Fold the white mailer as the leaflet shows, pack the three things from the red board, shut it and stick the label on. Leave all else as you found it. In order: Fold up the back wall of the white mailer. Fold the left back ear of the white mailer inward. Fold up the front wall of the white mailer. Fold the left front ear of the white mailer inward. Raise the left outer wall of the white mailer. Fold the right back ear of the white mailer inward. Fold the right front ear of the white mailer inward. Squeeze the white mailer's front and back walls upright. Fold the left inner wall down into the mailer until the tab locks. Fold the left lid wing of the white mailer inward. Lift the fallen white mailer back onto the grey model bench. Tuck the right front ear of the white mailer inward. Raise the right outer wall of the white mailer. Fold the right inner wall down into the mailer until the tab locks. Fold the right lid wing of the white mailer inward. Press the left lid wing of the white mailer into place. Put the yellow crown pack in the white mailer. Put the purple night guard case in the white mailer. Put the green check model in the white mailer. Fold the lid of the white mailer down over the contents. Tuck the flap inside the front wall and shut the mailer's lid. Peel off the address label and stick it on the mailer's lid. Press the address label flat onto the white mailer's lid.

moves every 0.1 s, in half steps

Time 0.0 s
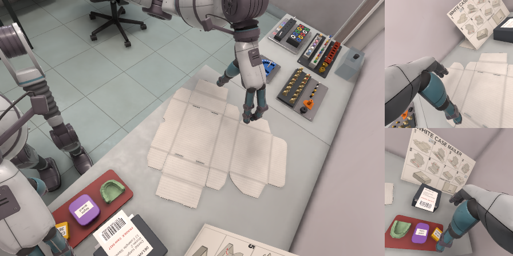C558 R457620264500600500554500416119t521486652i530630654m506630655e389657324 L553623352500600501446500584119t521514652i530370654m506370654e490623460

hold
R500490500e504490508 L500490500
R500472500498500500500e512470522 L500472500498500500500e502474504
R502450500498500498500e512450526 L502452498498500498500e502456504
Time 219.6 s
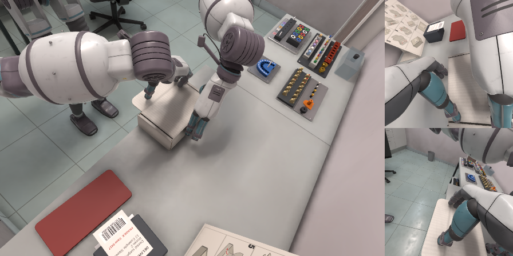C558 R501638370483598510573506569100t522498653i530618655m506618655e386610337 L530646351495597525528478593116t520511653i530374654m506374654e520589471

Lt502499500
Lt503498501
R497506500500500503500
R474506507504502499500 L502508499497502503500t504498501
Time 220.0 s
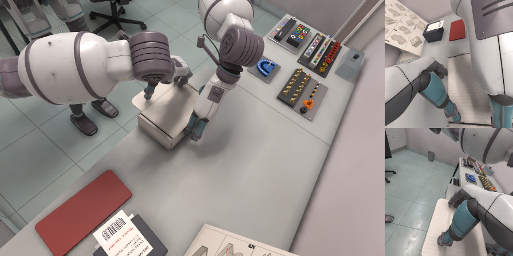C558 R501638370483598510573505569100t522498653i530618655m505619655e386610337 L529647351495597525528477593117t520511653i530374654m506374654e520589470

R451504516509502495500 L500510494497504503500t504498501
R441510524512498492500 Lt503497501
R450518525515492490500m501498500 Lt501495501
R469530513527494485500 Lt501493501
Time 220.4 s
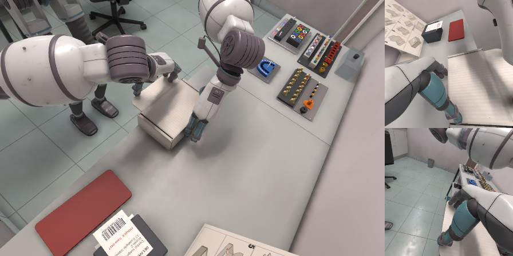C558 R491640375490598519572494570100t522498653i530618655m505619655e373615337 L529647350496597526530477592119t522514652i530374654m506374654e520589469

R483540499537498479500m501498500 Lt501492502
R492540488533496480500m501499500
R498532486521492482500m501499500 Lt501492502
R504514483512492477500m501497500 Lt501491503
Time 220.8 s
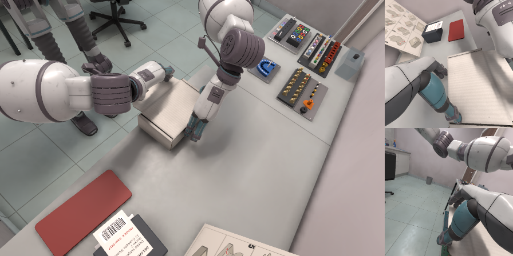C558 R490646375504592540566468568100t524498653i530618655m506620655e364623343 L529647350496597525530477593119t521513652i530374654m506374654e520589469

R510498478511496470500t497499500 L502506499498498501500t501490503
R512482468521510463500t495499500m499500500 L498502494509498498500
R513474460534524466500m499501500 L492496491519498494500t502491502
R516470452543534476500t491503500e467538541 L488492489525496492500i503501501
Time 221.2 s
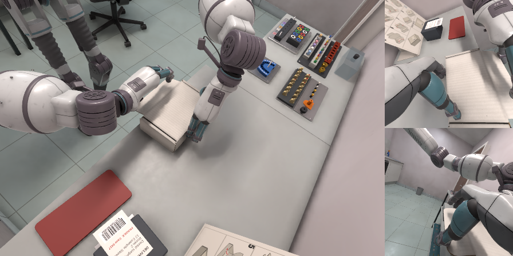C558 R492643370527581551561444556103t528495653i530618655m506618655e358630350 L530646350497595532528470591111t522504654i526373654m506374654e519586465

R522468446545536491500t488504500 L489492491526498493500t500502499i504502501
R532468454528536508500t486505500 L489494494525500495500t499506499
R539470469507532520500t484507500 L488498495520500496500t499506499i505506502
R540464479490518516500t483510500 Lt499504499i507507503
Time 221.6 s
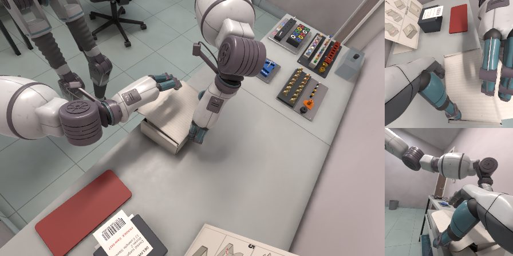C558 R498636362538572558576440524108t530490652i530618655m505618655e353631351 L530643348500589546521455587117t522508653i524370652m506374654e515580455

R532466485478502505500t481513500 L489504502506506500500i508509504
R529476494470488496500t487510500 Li507508503
R524488498465480490500t492507500 Li507507502
R518500508455480494500t496504500 Li506502500
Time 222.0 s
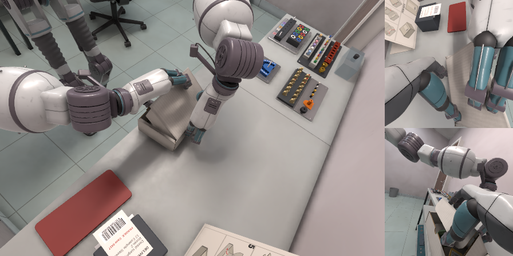C558 R504632360536582546575446538098t514501653i530620654m505618655e359625345 L529643349501588548522453585113t521510653i530380656m506374654e515579454

R508508522444486503500t498503500i500498500
R500512524448494510500t499502500 Li503495498
R495514522460502518500t500501500i500495501 Li502493497
R492512518481514530500t501501500 Li502491497
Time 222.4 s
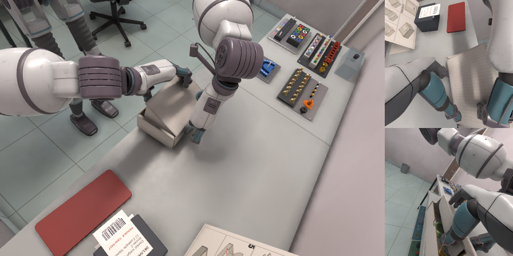C558 R504635363529594518576467556097t516501653i529619654m505618655e361618339 L528643349501588548523453585111t521510653i534383657m506374654e515579453

R490508513496524535500t501500500i501497501 Li501490496
R494506508501518526500t501500500 Li501488495
Rt501499500 Li498488495
Rt503498500 Li496497498
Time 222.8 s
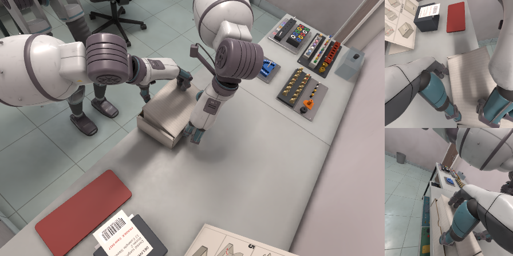C558 R502636365514598514586481547096t518501653i530616655m505618655e364615337 L528643349501588548523453585116t521510653i534374655m506374654e515579453

Rt503497500i500501500 Li496501501
Li498503502
hold
hold
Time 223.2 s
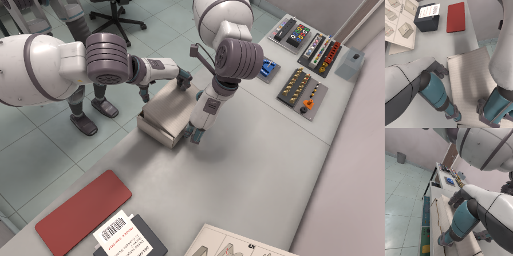C558 R501636365514598514586481547099t521498653i530617655m505618655e364615337 L528643349501588548523453585116t521510653i530373654m506374654e515579453

R500502503 L503500500i500501500
Ri500501500
L500500500
R500502500
Ri500501499
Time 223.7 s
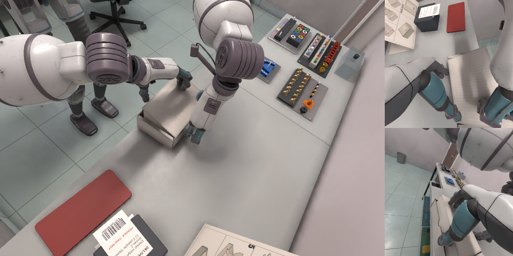C558 R501636365514598514586481547100t521498653i530618655m505618655e364615337 L528643349501588548523453585116t521510653i530374655m506374654e515579453

R497506503494494508500
R491512511486482520500
R490514513481478527500
R497516508484484524500
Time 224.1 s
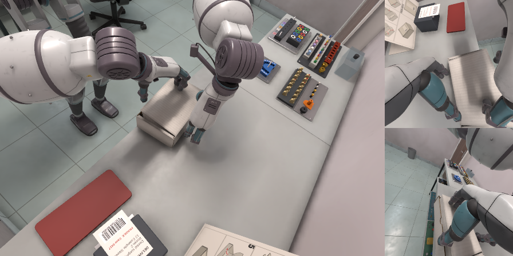C558 R499638366502600506583495556101t521498653i530619654m505619654e370612335 L528643349501588548523453585116t521510653i530374655m506374654e514579453

R501516504487492519500i500499501m501500500
R500514503489496515500
R500508503491498511500
R498508501495500507500m501499500
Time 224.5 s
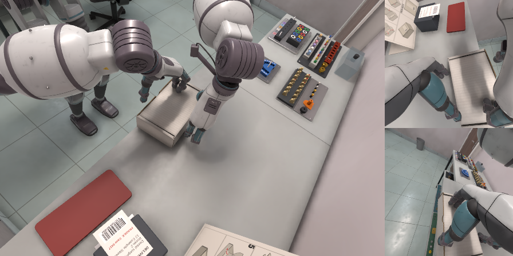C558 R499640367492600498580508559101t521498653i530618655m505619654e377609334 L528643349501588548523453585116t521510653i530374655m506374654e514579453

hold
Rm501498501
R499510498
hold
Rm501498502
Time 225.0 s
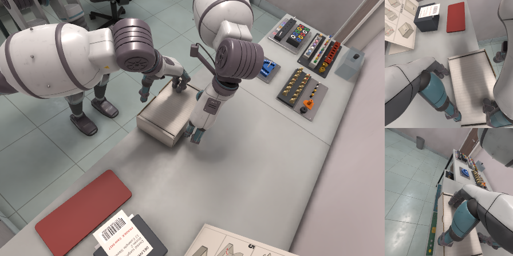C558 R499640367492600498580508559100t521498653i530618655m506619654e377609334 L528643349501588548523453585116t521510653i530374655m506374654e514579453

R497494500 L504488502
R497466500 L511464506
R492454481499508498500t500504500i500498500m500496500 L515444511
R478464450498522489500t500508500i500494500m499493499 L515438514e518466511
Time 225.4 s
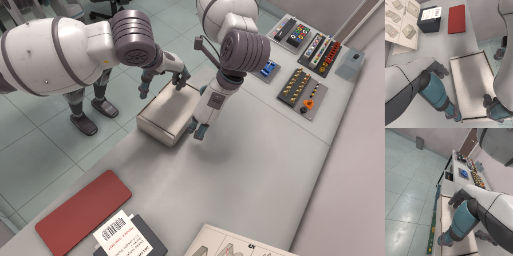C558 R499635365492600497582508557098t521499653i530618655m506616655e377607333 L531637350501588548523453585116t521510653i530374655m506374654e517577455

R464486428499532480500t500510500i500491500m499491499 L507454515497502500500t500495500i500504500m500504500e520478520
R461490418498536476500t500511500i500490500m500490500 L499472517492504499500t500494500i500506500m500505500
R462494416496536474500t500511500i500490500m500490500 L493490522486504499500t500494500m500505500
R465492419496536474500t500511500i500490500m500489500 L495494525485506497500t500494500i500505500m500505500
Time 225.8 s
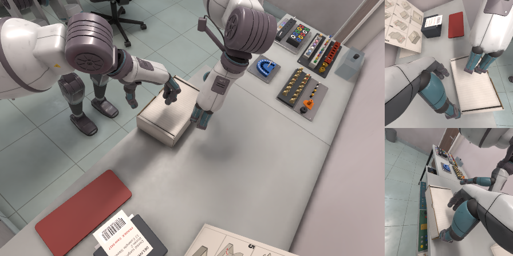C558 R492632349507600496594495535072t521512653i530605655m506604655e356606331 L531630353503590543525458587104t522504653i530380655m506379654e522576463

R466492424496536477500t500510500i500489500m500489500 L497496527485506497500t500494500i500505500m500505500
R465492422496536477500t500509500i500489500m500489500 L492498528485506497500t500494500i500505500m500505500
R463492421496536474500t500509500i500489500m500489500e413488509 L491498526485506497500t500494500i500505500m500505500
R463494421496536474500t500509500i500493500m500495500 L490498525486506496500t500494500i500505500m500505500
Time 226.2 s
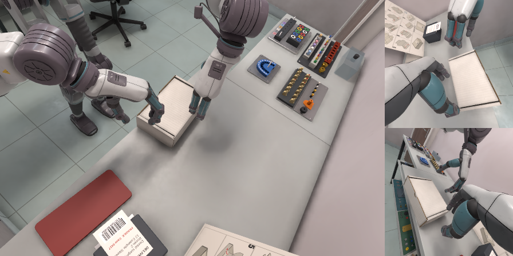C558 R486630332523597490597478510046t521524653i530591655m506590655e337604332 L530629359508595531528468590091t522496653i530386655m506385654e526580475

R465494422495536475500t500508500i500494500m500495500 L491498526486506496500t500495500i500505500m500505500
R465494422495536475500t500502500i500495500 L492500528486508496500t500495500i500505500m500505500
R466494424495536475500t500499500i500498500m500499500 L492500528486508499500t500495500i500505500m500505500
R468496422498536476500t501504499i500496499m500498499 L491498526486508499500t500495500i500505500m500505500
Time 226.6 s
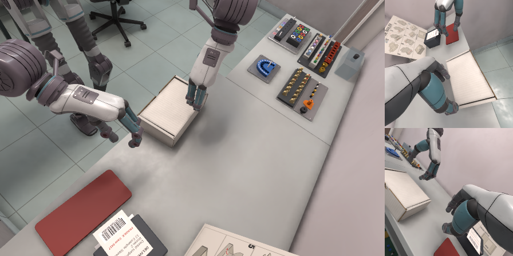C558 R479628315536591480591461485035t521529653i530585655m506585655e323606337 L528629364512597520532477592078t522490653i530393655m506391654e529584486

R468496422498536476500t500501500i500499500m500499500 L491502526486506496500t500495500i500505500m500505500
R466496421495538475500i500499500 L491502526486506496500t500496500i500505500m500505500e507510552
R466496424495538475500t500504499i500497499m500498499 L491500526486508496500t500496500i500505500m500505500
R466498424496538477500t500500501i501500500m500499500 L494498526486508496500t500496500i500505500m500505500
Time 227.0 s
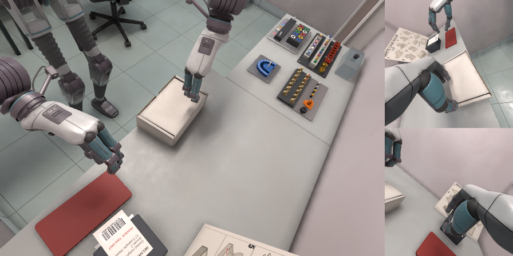C558 R472626298545583468575445464031t521532653i529583654m506584654e318619350 L526629369516598509536486592066t522485653i530399655m506398654e530587498

R468498422496538477500t500500501i500502500 L494502521489506499500t500496500i500505500m500505500
R469498421495540475500m500501501 Lt500496500i500505500m500505500
R476502439496532483500i500501500 Lt500497500i500505500m500505500
R488504471t500500499 L499500498t500496500i500505500m500505500
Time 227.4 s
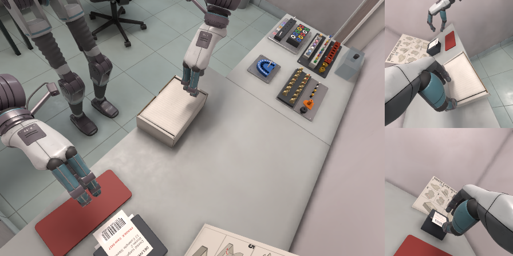C558 R466624282548575455555434449032t521531654i530584654m506584655e325636365 L525629371517599503539490592055t522480653i530406655m506404654e531589503

R498502491499506498500 Li500505500m500505500
Lt500496500i500505500m500505500
Lt500496500i500505500m500505500
Lt500496500i500505500m500505500
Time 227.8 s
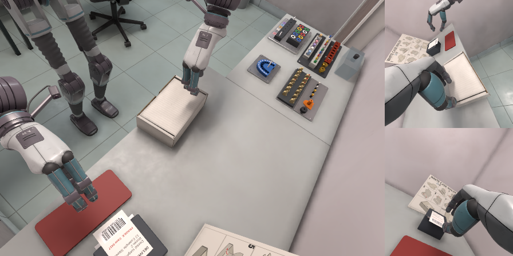C558 R466624281548574454553433448032t521532653i530584654m506584655e327638367 L525629371516599504539490592044t522476653i530412655m506411654e531589503

Lt500496500i500505500m500505500
R502500499 Lt500496500i500505500m500505500
Lt500496500i500505500m500505500
Lt499496500i500505500m500505500
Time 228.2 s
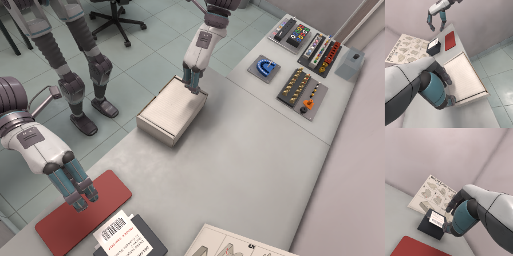C558 R466624281548574453553433448032t521531653i530584654m506584655e327638367 L525629371516599504539490592033t522471653i530419655m506417654e531588503

Lt499496500i500505500m500505500
Lt500496500i500505500m500505500
Lt500495500i500505500m500505500
Lt500495500i500505500m500505500
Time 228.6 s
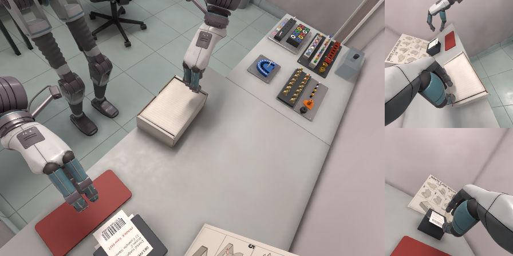C558 R466624281548575453553433448032t521531653i530584654m506584655e327638367 L525629371516599504539490592022t521466653i530425655m506423655e531588503

Lt500495500i500506500m500505500
Lt500495500i500506500m500505500
Lt500495500i500506500m500505500
Lt500495500i500506500m500505500
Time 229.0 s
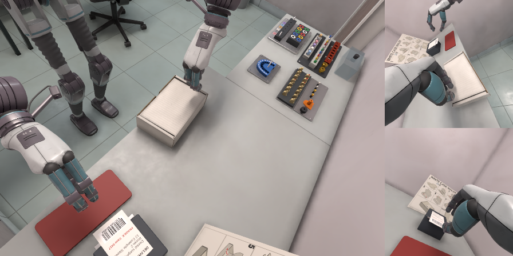C558 R466624281548575454553433448032t521531653i530584654m506584655e327638367 L525629371516599504539490592009t522460653i530432655m506430655e531588503

Lt500495500m500505500
Lt500495500m500504500
R502518499491500492500 Lt500495500
R505546496479500479500 Lt500495500
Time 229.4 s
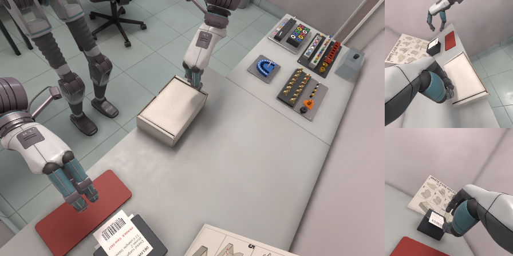C558 R466625281549572452552431449032t521531653i530584654m506584655e328639369 L525629371516599504539490592000t522454653i530436655m506435655e531588503

R505572496471500469500 Lt500495500
R506578498467500468500 Lt500497499i500502499m500502499
R510568494471500472500 Lt501489496i500508497m500504498
R519552486480500480500 Lt501488496m500504498
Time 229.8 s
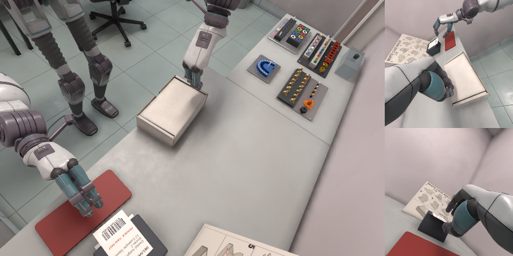C558 R468638279563549439535413466032t521531653i530584654m506584655e339654392 L525629371516599504539490592000t522450653i530436655m506437654e531589503

R527530477488500489500 Lt500496499i500503499m500501500
R532516470 Lt500498500i499502499m500499501
R534506466499502498500 Lt500499499i500502499
R535502467t500499500m500499499 Li500502499m500499500
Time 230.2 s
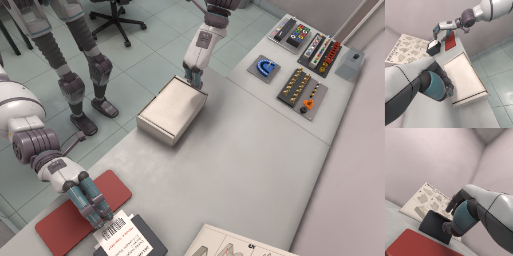C558 R475642273565542437530409471032t521531653i530584654m506584655e350655393 L525629371517599504539490592000t521450653i530435655m506437654e531588503

R527502477t500503500i500497500m500496499
R511502488t500504500i500496500m500495500
R500500497i500496500 L500500500
Rt500503500i500496500m500496500
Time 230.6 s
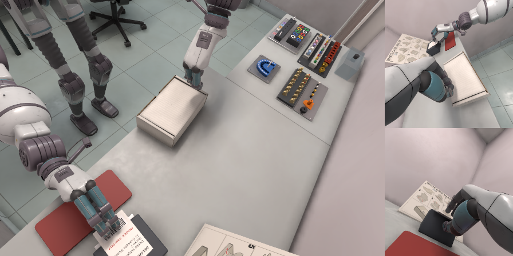C558 R478642269565542437530409470025t521535653i530581654m506580654e355655390 L525629371516599504539490592000t521451652i530436655m506437654e531589503

Rt500503500i500496500m500495500
Rt500503500i500495500m500495500 Lt501497500
Rt500503500i500495500m500495500
Rt500503500i500495500m500495500
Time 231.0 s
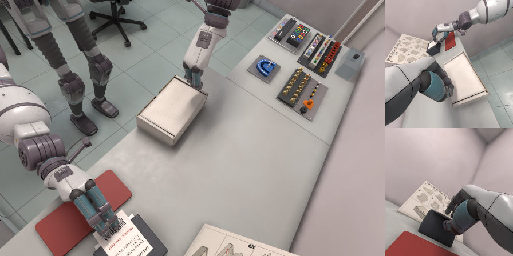C558 R478642269565542437530409470016t522538653i530575655m506574654e354655390 L525629371516599504539490592000t521450653i530435655m506437654e531589503

Rt500503500i500495500m500495500
Rt500503500i500495500m500495500
Rt500503500i500495500m500495500
Rt500504500i500495500m500499500
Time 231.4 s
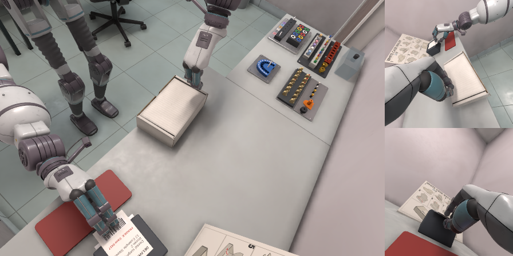C558 R478642269565542437530409470008t522541653i530570655m506569655e354655390 L525629371516599504539490592000t521450653i530435655m506437654e531588503

Ri500495500
Rt499504500i500499499m500501499
Rt499504500i500500499
Rt500504500
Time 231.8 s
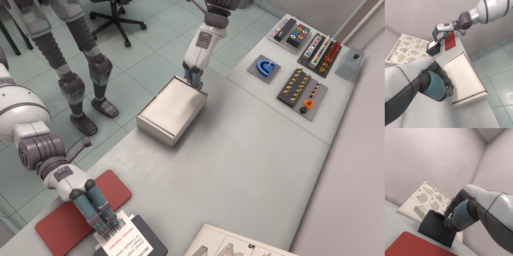C558 R478642269565542437530409470002t521546653i530568655m506569654e354655390 L525629371516599504539490592000t521450653i530435655m506437654e531589503

Rt500504500
Rt500501500i500497499
Rt501504498i499495498m500498499
Rt501506498i499494498m500497499
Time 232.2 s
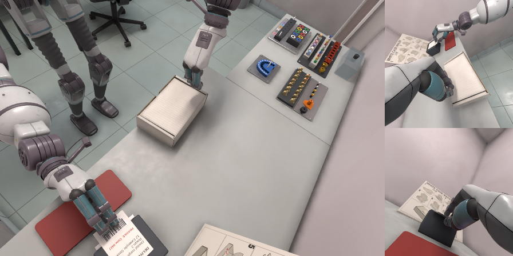C558 R478642269565542437530409470001t521547653i530568655m506569654e355655390 L525629371516599504539490592000t521450653i530435655m506437654e531588503

R498492501
R495478507
R492468509
R488462513i500495498
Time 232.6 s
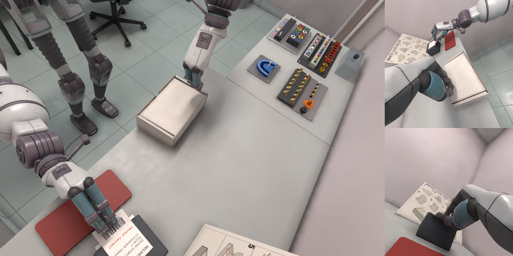C558 R477638270565542437530409470000t522549653i529566654m506568654e353654390 L525629371516599504539490592000t521450653i530435655m506437654e531589503

R486454515t500504499i500496499
R482444518m500498499
R477438522
R476436524
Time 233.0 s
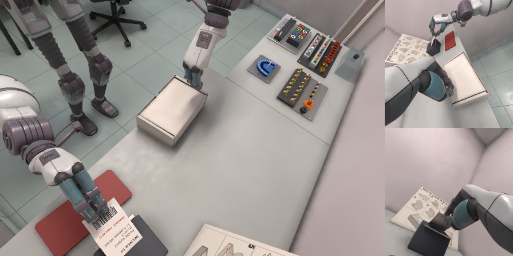C558 R473627274565543437530409470000t521549653i529566654m505568654e346653389 L525629371516599504539490592000t521450653i530435655m506437654e531589503

R482452518
R491478508
hold
hold
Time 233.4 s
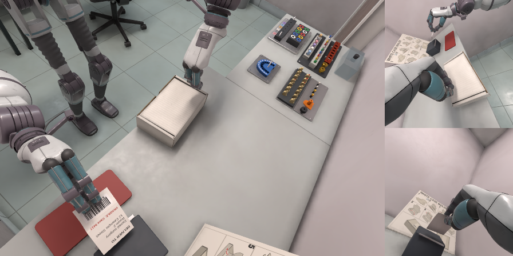C558 R471621277565543437530409470000t521549653i529566654m505568654e343653388 L525629371516599504539490592000t521450653i530435655m506437654e531589503

R504500505
R515500539500496500500
R530500577500492500500
R537500595500492500500
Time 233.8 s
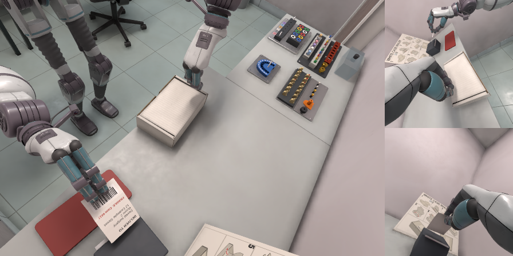C558 R474621285566543439531410471000t521549653i529566654m505568654e343654392 L525629371516599504539490592000t521450653i530435655m506437654e531589503

R538498596499492498500
R538500596500492500500
R538500596500492500500
R538500596500492500500
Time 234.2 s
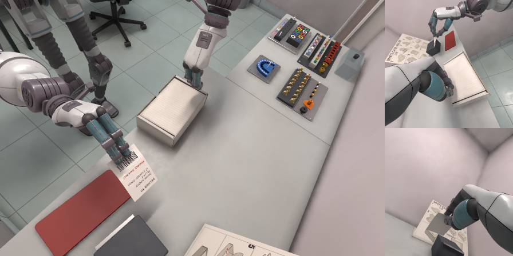C558 R482621305570542442532409473000t521549653i529566654m505568654e346658403 L525629371516599504539490592000t521450653i530435655m506437654e531588503

R538502596500490500500
R538500596500490500500
R537500595500490500500t499505499e507510542
R537500595500492500500e510508542
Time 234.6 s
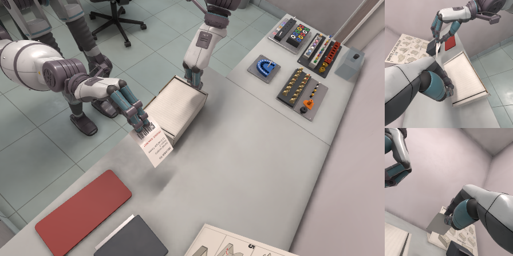C558 R490621326573542446534409475000t521549653i529566654m505568654e348661414 L525629371516599504539490592000t521450653i530435655m506437654e531589503

R540500595500492500500e511508543
R540498595500490500500e514506546
R538502596500490500500e513506549
R537500595502490499500
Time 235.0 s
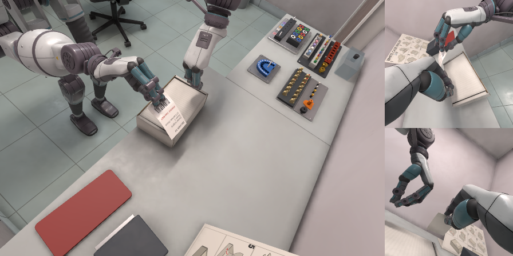C558 R498620347576542451536409477000t521550653i529566654m505568654e351662425 L525629371516599504539490592000t521450653i530435655m506437654e531589503

R534504589500492500500
R523518557500494500500
R508536522
R497542500
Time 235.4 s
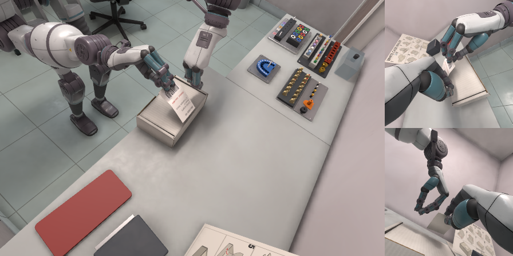C558 R503624360578542454536409478000t521550653i529566654m505568654e353663434 L525629371516599504539490592000t521450653i530435655m506437654e531589503

R493538498
R490534503
R489532509
R488532510 Lt500498499
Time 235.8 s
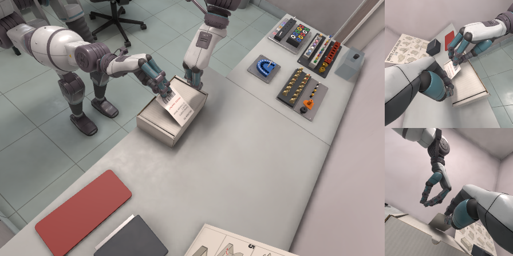C558 R502632360578542454536409478000t521550653i529566654m505568654e350662438 L525629371516599504539490592000t521450653i530435655m506437654e531589503

R488528508
R491518502
hold
hold
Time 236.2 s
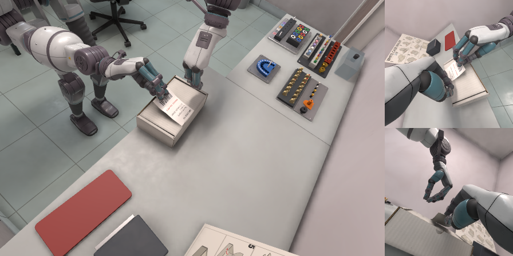C558 R500635361578542454536409479000t521550653i529566654m505568654e348662441 L525629371516599504539490592000t521450653i530435655m506437654e531589503

hold
R500500500500498500500 L483510477500498500500
R498500501500494500500 L467522452500496500500
R499502498500492500500 L456528440500496500500
